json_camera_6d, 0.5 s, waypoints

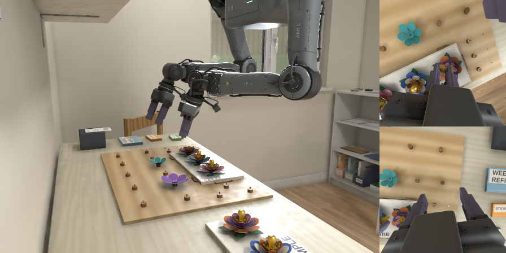R -146 -30 1303, -37 93 5, -57 -27 78, 70. L -22 24 1200, -28 90 34, 25 -28 93, 15. Base. Camera 381, -1 -98 -20
{"right": {"position": [-0.146, -0.030, 1.303], "rotation": [-0.735, -0.257, -0.627, -0.569, -0.268, 0.777], "gripper": 0.070}, "left": {"position": [-0.022, 0.024, 1.200], "rotation": [-0.927, -0.348, 0.142, 0.247, -0.279, 0.928], "gripper": 0.015}, "base": [0.000, 0.000, 0.000]}

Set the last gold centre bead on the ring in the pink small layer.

{"right": {"position": [-0.161, -0.044, 1.371], "rotation": [-0.860, 0.109, -0.498, -0.510, -0.170, 0.843], "gripper": 0.070}, "left": {"position": [-0.006, 0.038, 1.232], "rotation": [-0.995, 0.027, -0.095, -0.098, -0.200, 0.975], "gripper": 0.000}, "base": [0.000, 0.000, 0.000]}
